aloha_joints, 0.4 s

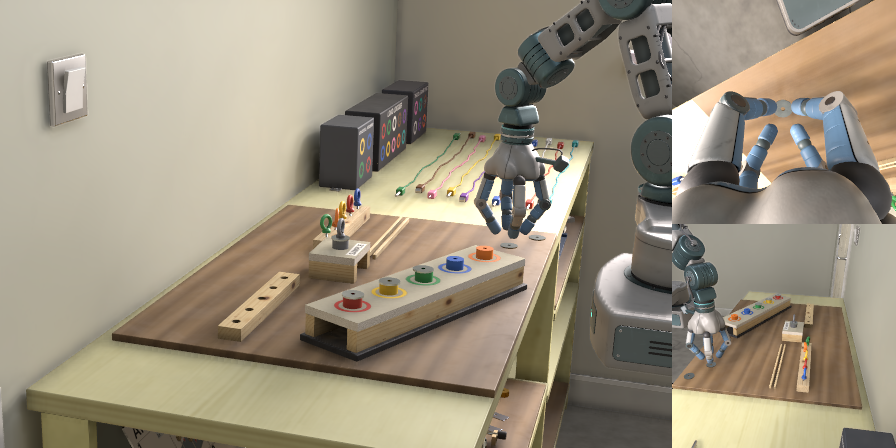R joints 84 -52 16 122 0 43 -51, 356 -333 54, 0 1 -100, 94 34 0, 34, tips 0 -26 157, 27 0 157, 0 26 158, -26 0 157. Torso joints 569. Base. Camera 112 1625 614, 27 -92 -28, -96 -29 3
[1.460, -0.912, 0.277, 2.125, -0.005, 0.744, -0.890, 0.21, 0.000, -0.026, 0.157, 0.027, 0.000, 0.157, 0.000, 0.026, 0.158, -0.026, 0.000, 0.157, 0.569, 0.000, 0.000, 0.000]

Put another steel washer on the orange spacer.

[1.460, -0.911, 0.279, 2.122, 0.001, 0.740, -0.894, 0.21, 0.000, -0.027, 0.158, 0.026, 0.000, 0.158, 0.000, 0.027, 0.158, -0.026, 0.000, 0.158, 0.569, 0.000, 0.000, 0.000]
